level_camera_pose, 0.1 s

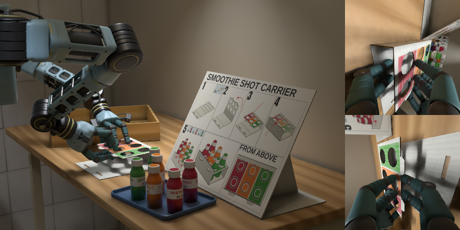R -191 426 1515, 70 59 41, -51 81 -30, 7, tips 19 -19 129, 19 4 130, -19 5 129, -19 -18 129. L -169 437 1590, 41 60 -69, 30 -80 -52, 43, tips 18 32 131, 19 -27 130, -19 -27 130, -19 31 131. Base. Camera 471, -1 21 98, 100 3 0
R452607629570559541449581470007t500500500i500500500m500500500r500500500 L458609647541560431530420448043t500500500i500500500m500500500r500500500 B500500500

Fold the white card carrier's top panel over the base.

R451606628570559541449581470006t500501500i500500499 L458611647541560431531420448053t500498499i500487501m500487502r500498500
